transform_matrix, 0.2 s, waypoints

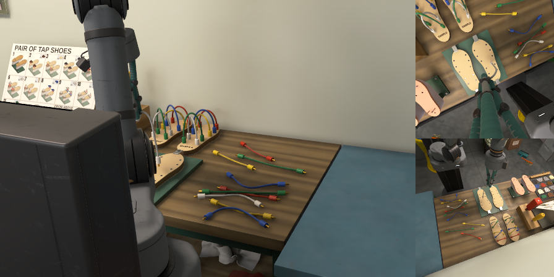R 502 270 191, 14 -7 -99, 29 -95 11, 13. Base. Camera -456 -423 598, 82 42 -39, 44 -90 -6
matrix: 0.948 0.285 0.142 0.502 0.297 -0.952 -0.070 0.270 0.115 0.109 -0.987 0.191; gripper: 0.013
base: 0.000 0.000 0.000

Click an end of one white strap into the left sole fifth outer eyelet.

matrix: 0.950 0.278 0.139 0.501 0.289 -0.955 -0.067 0.273 0.114 0.103 -0.988 0.174; gripper: 0.000
